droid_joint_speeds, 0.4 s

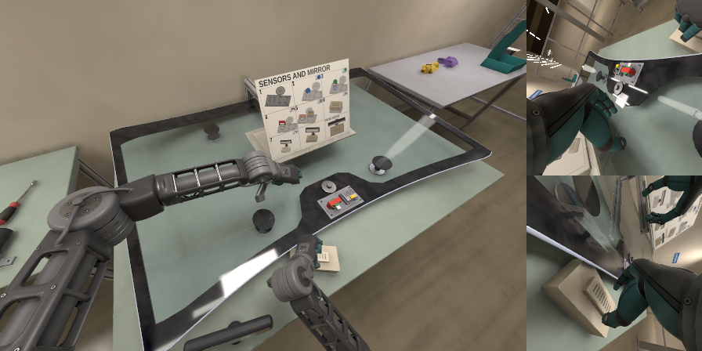R joints 2 14 -44 125 -41 -106 17, 394 -162 931, 1 -60 -80, 100 0 1, 33, tips 15 13 125, 15 80 126, 6 43 74, -10 40 66. L joints 82 22 -92 85 -110 41 161, 623 -45 1018, 42 7 -90, -18 98 -1, 51, tips 15 -14 124, 21 -79 125, 4 -80 126, -13 -80 122. Torso joints 413. Base. Camera 234 6 1569, 60 5 -80, 8 -100 0

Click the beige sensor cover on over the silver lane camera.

[-0.14, -0.09, 0.07, -0.10, -0.11, 0.18, 0.00, 0.66, 0.000, 0.000, 0.000, 0.000, 0.000, 0.000, 0.000, 0.000, 0.000, 0.000, 0.000, 0.000, 0.00, 0.00, 0.00, 0.00, 0.00, 0.00, 0.00, 0.48, 0.000, 0.000, 0.000, 0.000, 0.000, 0.000, 0.000, 0.000, 0.000, 0.000, 0.000, 0.000, 0.001, 0.000, 0.000, 0.000]
